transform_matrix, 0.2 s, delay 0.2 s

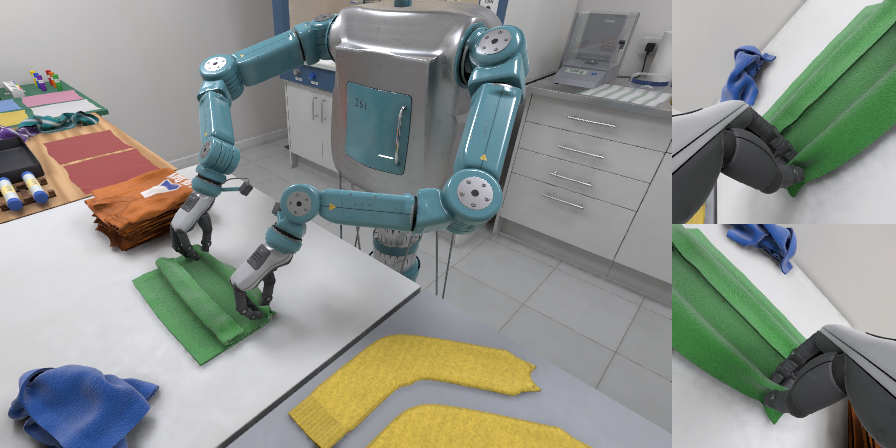R 574 -125 842, 0 0 -100, 100 6 0, 9, tips 15 31 125, 21 55 126, 4 55 125. L 575 115 842, 0 0 -100, -100 8 0, 5, tips 16 -32 125, 21 -52 126, 4 -51 126. Base. Camera 829 596 1364, -58 -61 -54, -72 69 0
right matrix: -0.062 0.998 -0.001 0.574 0.998 0.062 0.004 -0.125 0.004 -0.001 -1.000 0.842; gripper: 0.009; thumb: 0.015 0.031 0.125; index: 0.021 0.055 0.126; middle: 0.004 0.055 0.125
left matrix: -0.078 -0.997 -0.004 0.575 -0.997 0.078 -0.001 0.115 0.001 0.004 -1.000 0.842; gripper: 0.005; thumb: 0.016 -0.032 0.125; index: 0.021 -0.052 0.126; middle: 0.004 -0.051 0.126
base: 0.000 0.000 0.000

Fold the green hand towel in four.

right matrix: -0.061 0.998 -0.001 0.576 0.998 0.061 0.003 -0.126 0.003 -0.001 -1.000 0.875; gripper: 0.000; thumb: 0.016 0.046 0.121; index: 0.020 0.046 0.123; middle: 0.005 0.050 0.123
left matrix: -0.077 -0.997 -0.004 0.578 -0.997 0.077 0.000 0.115 0.000 0.004 -1.000 0.875; gripper: 0.000; thumb: 0.016 -0.046 0.121; index: 0.020 -0.044 0.123; middle: 0.005 -0.047 0.123
